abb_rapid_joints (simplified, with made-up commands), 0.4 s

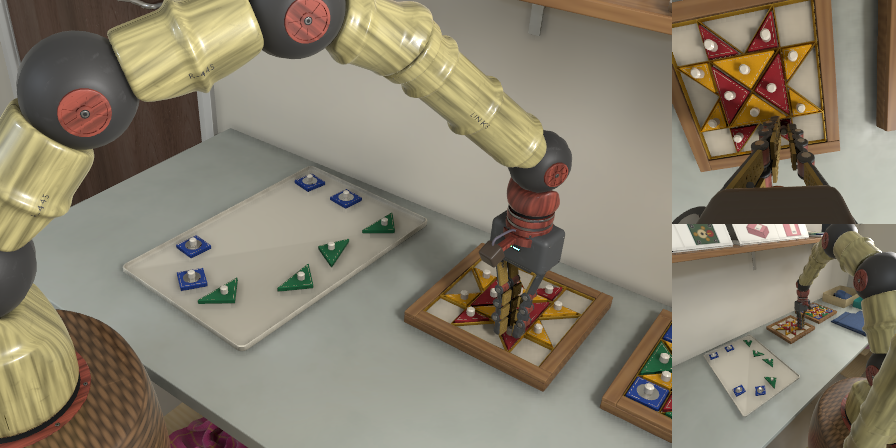R joints 17 38 25 68 0 48 -23, 700 -204 50, 0 -1 -100, 12 -99 1, 10. Torso joints 166. Base. Camera -62 -757 832, 51 66 -56, 80 -61 1
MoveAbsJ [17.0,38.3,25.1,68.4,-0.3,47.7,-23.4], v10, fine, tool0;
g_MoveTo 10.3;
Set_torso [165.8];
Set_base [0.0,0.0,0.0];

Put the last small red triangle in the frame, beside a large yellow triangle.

g_MoveTo 23.5;
Set_base [0.3,-0.1,0.0];
